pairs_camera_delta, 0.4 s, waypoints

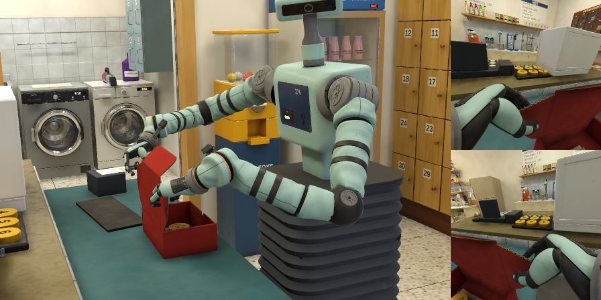R -257 65 1667, 29 78 -56, -93 10 -35, 14, tips 12 21 104, 13 58 106, 5 37 62. L -149 123 1397, -27 48 83, 93 -10 36, 24, tips 12 -21 105, 17 -58 105, 3 -58 106. Base. Camera 588, -2 -98 -21

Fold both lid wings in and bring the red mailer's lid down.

R: position x=+0 y=+0 z=-1 grip=-8 thumb thumb_x=+0 thumb_y=+6 thumb_z=+0 index index_x=+0 index_y=-8 index_z=+0 middle middle_x=+0 middle_y=+0 middle_z=+0 | L: position x=+0 y=+0 z=+0 rotation rx=+0.0 ry=+0.5 rz=+0.1 grip=-13 thumb thumb_x=+0 thumb_y=-7 thumb_z=+0 index index_x=+0 index_y=+6 index_z=+0 middle middle_x=+0 middle_y=+8 middle_z=+0
